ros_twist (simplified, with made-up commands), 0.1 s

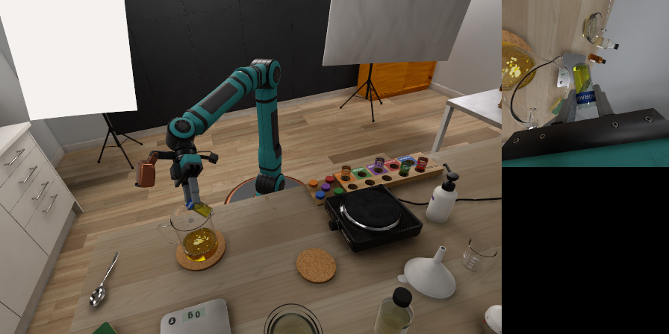R 603 -380 1120, 88 -5 -47, 44 47 77, 31. Base. Camera 1166 -327 1603, -79 17 -59, 28 95 -12

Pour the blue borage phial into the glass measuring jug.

twist: {linear: {x: -0.001, y: -0.002, z: 0.004}, angular: {x: 1.58, y: -0.07, z: -0.86}}
gripper: {position: 0.000}
cmd_vel: {linear: {x: 0.000, y: 0.000}, angular: {z: 0.00}}
